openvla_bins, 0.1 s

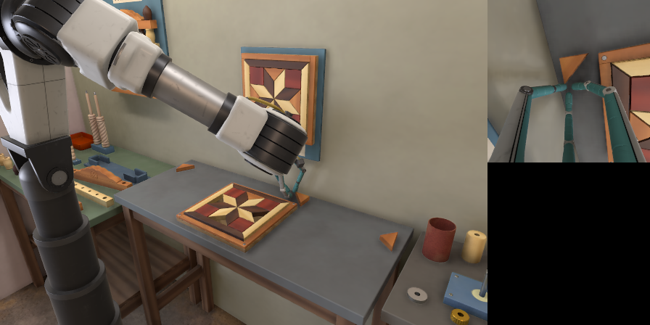R 158 96 1137, 28 72 64, -94 35 2, 13, tips 0 -12 199, 12 7 199, -11 7 199. Base. Camera 563, -4 -92 -40

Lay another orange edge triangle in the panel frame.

132 130 123 128 128 128 6 128 129 128 127 127 128 129 128 128 128 128 128
